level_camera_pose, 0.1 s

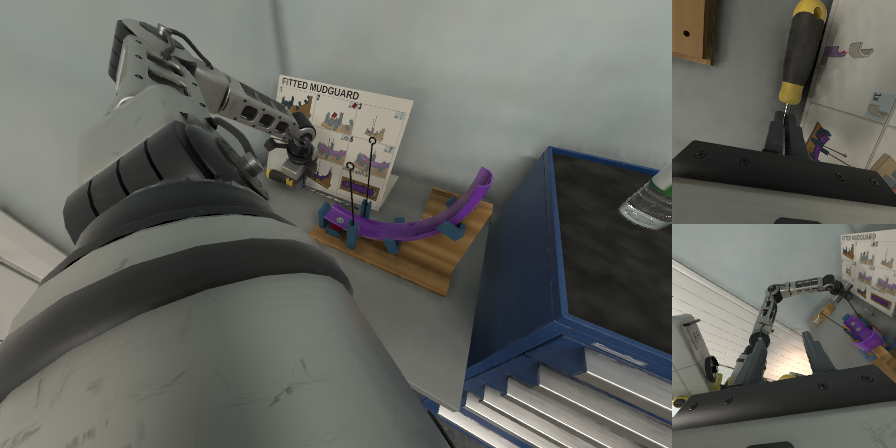R 278 26 205, -91 22 35, 41 63 66, 50. L -109 475 593, -12 97 23, 48 -15 86, 5. Base. Head 60 48. Camera 1269, 0 74 67, 100 0 0
R569507301409522535541563566050 L473619398488597523548485586005 B500500500 E500500

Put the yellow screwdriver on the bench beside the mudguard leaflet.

R569507301409522535540563566050 L473621398488597523548485586000
